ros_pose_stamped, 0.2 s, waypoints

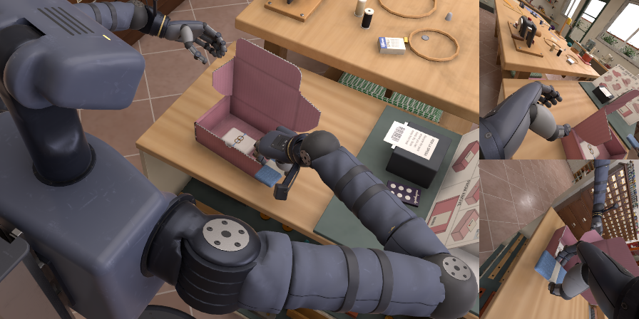R 456 -131 912, 32 1 -95, 12 99 5, 44, tips 14 17 124, 23 76 125, 6 76 125, -10 42 56, -22 42 51. L 669 175 942, -25 -88 -40, -97 24 8, 52, tips 15 -14 124, 21 -80 126, 4 -81 126, -12 -81 122, -27 -83 109. Base. Camera -187 -395 1800, 54 30 -78, 52 -86 3
right_pose: {position: {x: 0.4556, y: -0.1307, z: 0.9121}, orientation: {x: 0.062, y: 0.985, z: 0.014, w: 0.160}}
right_gripper: {position: 0.0445}
right_thumb: {thumb_x: 0.0144, thumb_y: 0.0166, thumb_z: 0.1243}
right_index: {index_x: 0.0234, index_y: 0.0762, index_z: 0.1254}
right_middle: {middle_x: 0.0058, middle_y: 0.0759, middle_z: 0.1253}
right_ring: {ring_x: -0.0105, ring_y: 0.0424, ring_z: 0.0558}
right_little: {little_x: -0.0220, little_y: 0.0421, little_z: 0.0511}
left_pose: {position: {x: 0.6690, y: 0.1754, z: 0.9420}, orientation: {x: 0.532, y: -0.644, z: 0.312, w: 0.453}}
left_gripper: {position: 0.0515}
left_thumb: {thumb_x: 0.0149, thumb_y: -0.0138, thumb_z: 0.1242}
left_index: {index_x: 0.0213, index_y: -0.0799, index_z: 0.1255}
left_middle: {middle_x: 0.0039, middle_y: -0.0807, middle_z: 0.1257}
left_ring: {ring_x: -0.0121, ring_y: -0.0806, ring_z: 0.1217}
left_little: {little_x: -0.0274, little_y: -0.0826, little_z: 0.1091}
base: {forward: 0.0000, left: 0.0000, turn_left: 0.000}

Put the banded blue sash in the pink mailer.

right_pose: {position: {x: 0.4592, y: -0.0771, z: 0.9118}, orientation: {x: 0.065, y: 0.985, z: 0.014, w: 0.159}}
right_gripper: {position: 0.0298}
right_thumb: {thumb_x: 0.0149, thumb_y: 0.0257, thumb_z: 0.1233}
right_index: {index_x: 0.0229, index_y: 0.0714, index_z: 0.1248}
right_middle: {middle_x: 0.0057, middle_y: 0.0714, middle_z: 0.1244}
right_ring: {ring_x: -0.0102, ring_y: 0.0422, ring_z: 0.0558}
right_little: {little_x: -0.0216, little_y: 0.0422, little_z: 0.0513}
left_pose: {position: {x: 0.6688, y: 0.1760, z: 0.9420}, orientation: {x: 0.532, y: -0.644, z: 0.312, w: 0.453}}
left_thumb: {thumb_x: 0.0151, thumb_y: -0.0136, thumb_z: 0.1242}
left_index: {index_x: 0.0205, index_y: -0.0794, index_z: 0.1255}
left_middle: {middle_x: 0.0039, middle_y: -0.0808, middle_z: 0.1256}
left_ring: {ring_x: -0.0121, ring_y: -0.0807, ring_z: 0.1218}
left_little: {little_x: -0.0274, little_y: -0.0828, little_z: 0.1090}
